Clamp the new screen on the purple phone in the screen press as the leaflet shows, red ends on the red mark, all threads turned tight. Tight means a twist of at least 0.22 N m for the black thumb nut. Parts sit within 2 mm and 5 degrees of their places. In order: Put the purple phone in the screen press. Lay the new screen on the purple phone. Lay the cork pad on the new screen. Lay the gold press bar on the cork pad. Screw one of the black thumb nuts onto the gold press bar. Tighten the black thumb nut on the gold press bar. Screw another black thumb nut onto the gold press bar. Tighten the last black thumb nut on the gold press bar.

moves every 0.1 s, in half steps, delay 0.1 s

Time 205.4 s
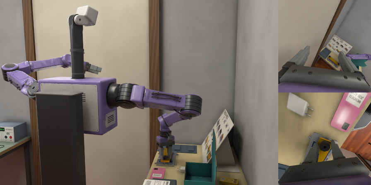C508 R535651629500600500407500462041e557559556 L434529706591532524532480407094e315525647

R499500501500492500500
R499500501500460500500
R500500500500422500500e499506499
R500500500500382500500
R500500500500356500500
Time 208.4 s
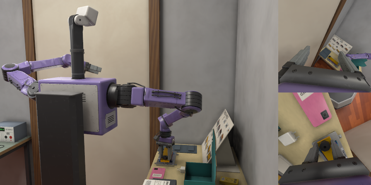C508 R535651629500600501413500549041e558556558 L434529706591532524532480407094e315525647

hold
hold
hold
R501500499500500500493
hold
R501500499500500500504
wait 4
R501500499500538500500
R501500499500580500500e497510497
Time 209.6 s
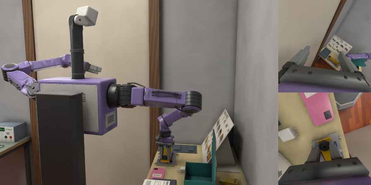C508 R535650629500600500408500539031e558556559 L434529706591532524532480407094e315525647

R501500499500622500500
R501500499500646500500
R501500499500658500500
R501500499500666500500
R501500499500668500500
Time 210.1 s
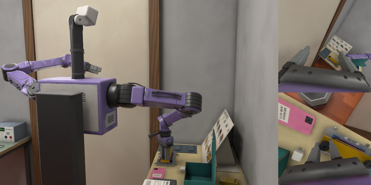C508 R535650629500600500457500590031e558557558 L434529706591532524532480407094e315525647

R501500499500668500500
R501500499500668500500
R501500499500668500500
R501500499500668500500e499506493
R501500499500668500500
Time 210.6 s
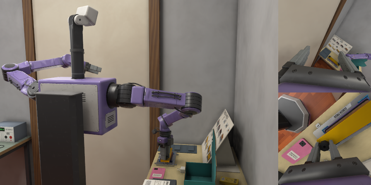C508 R535651629500600500571500571031e558557558 L434529707591532524532480407094e315525647

R501500499500668500500
R501500499500668500500
R501500499500668500500
R501500499500668500500
R501500499500668500500
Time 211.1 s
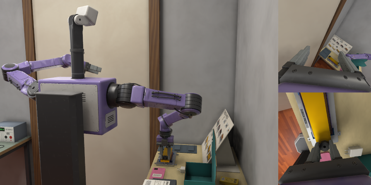C508 R535651629500600500594500467031e558558558 L434529706591532524532480407094e315525647

R501500499500668500500e498510494
R501500499500668500500
R501500499500668500500
R501500499500668500500
R501500499500668500500
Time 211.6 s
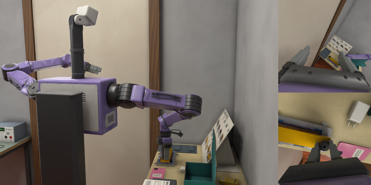C508 R535651629500600500512500401031e557559557 L434529707591532524532480407094e315525647

R501500499500668500500
R501500499500664500500
R501500499500642500500
R501500499500614500500
R501500499500572500500
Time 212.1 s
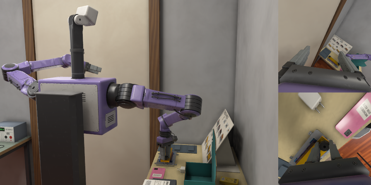C508 R535651629500600500419500442031e557560556 L434529707591532524532480407094e315525647

R501500499500540500510
hold
hold
hold
R499500501500492500500
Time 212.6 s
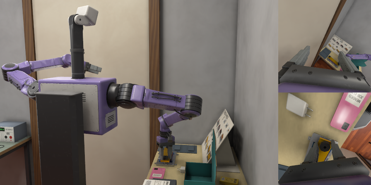C508 R535651629500600500407500463041e557560556 L434529706591532524532480407094e315525647

R499500501500452500500
R500500500500408500500
R500500500500368500500e500502497
R500500500500348500500
R500500500500338500500
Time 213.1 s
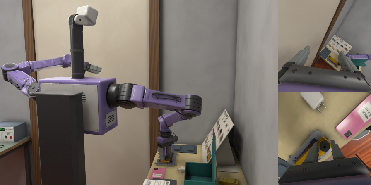C508 R535651629500600500434500425041e557559557 L434529706591532524532480407094e315525647

R500500500500334500500
R500500500500332500500
R500500500501332499500
R499500499501332499500
R499500499500332500500
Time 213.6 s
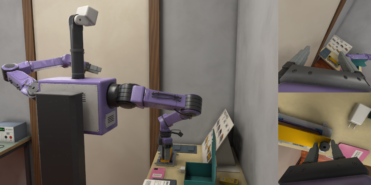C508 R535651629500600500538500407041e557559557 L434529706591532524532480407094e315525647

R500498500500332500500
R500500500500332500500e500500500
R500500500500332500500
R500500500500332500500
R500500500500334500500
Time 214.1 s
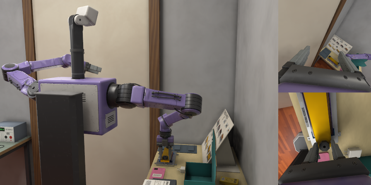C508 R535651629500600500600500494041e558558557 L434529706591532524532480407094e315525647

R500500500500334500500
R500500500500342500500
R500500500500356500500
R500500500500398500500
R500498500500440500478
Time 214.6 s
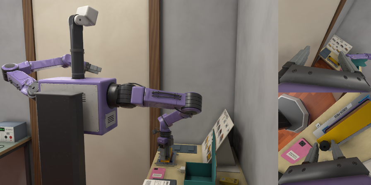C508 R535651629500600500555500584041e558557558 L434529706591532524532480407094e315525647

hold
hold
hold
hold
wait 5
R499498499500548500500
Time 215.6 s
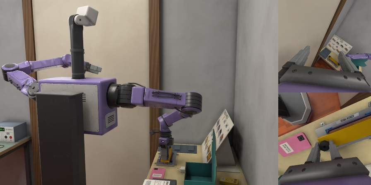C508 R535651629500600500539500592032e558557558 L434529706591532524532480407094e315525647

R499498499500596500500e499506493
R499498499500638500500
R499498499500656500500
R500498500500662500500
R500498500500666500500
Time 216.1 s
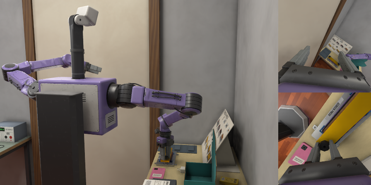C508 R535651629500600500583500555032e558558558 L434529707591532524532480407094e315525647

R500498500500666500500
R500498500500668500500
R500498500500668500500
R501498499500668500500e498510491
R501498499500668500500
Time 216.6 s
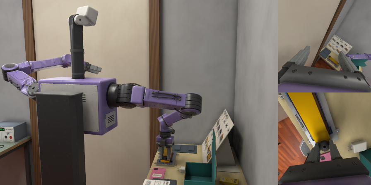C508 R535651629500600500592500460032e558558558 L434529706591532524532480407094e315525647

R501498499500668500500
R501498499500662500500
R501498499500652500500
R501498499500624500500
R501498499500596500500
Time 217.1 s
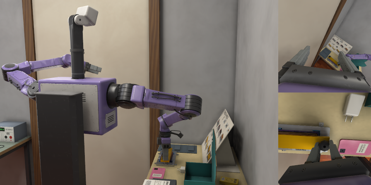C508 R535651629500600500505500400032e557560557 L434529707591532524532480407094e315525647

R501498499500572500500
R501498499500560500500
R501498499500554500500
R501498499500550500500
R501498499500544500500
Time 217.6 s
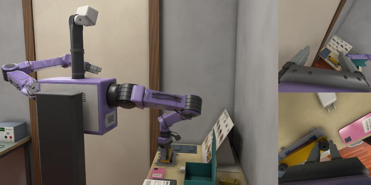C508 R535651629500600500444500417032e557560557 L434529707591532524532480407094e315525647

R503498497500542500500
R503498497500540500500
R503498497500540500500
R503498497500540500500
R503498497500540500500
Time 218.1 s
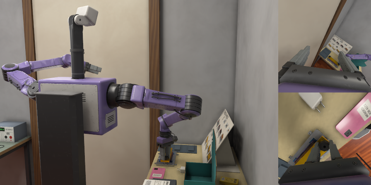C508 R535651629500600500425500434032e557560557 L434529707591532524532480407094e315525647

R502498496500534500500
R500500500500498500500
hold
hold
R500500500500492500500
